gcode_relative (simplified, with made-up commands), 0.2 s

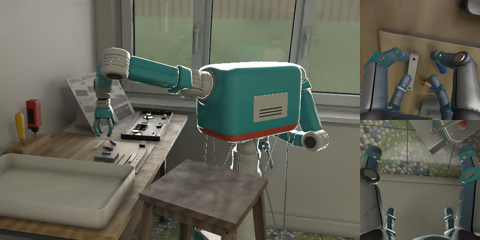R 152 -253 553, -2 2 -100, 99 13 -2, 126, tips 0 -73 123, 72 0 123, 0 72 123, -72 0 123. L 341 540 787, 0 -1 -100, 25 -97 1, 45, tips 0 29 123, 29 0 123, 0 -29 124, -29 0 123. Base. Camera -1072 1027 1291, 81 -51 -29, -52 -85 3

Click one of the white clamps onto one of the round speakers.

T2 G91 G1 X-20.8 Y26.8 Z-1.0 A-0.1 B-0.1 C-6.0 S45.5
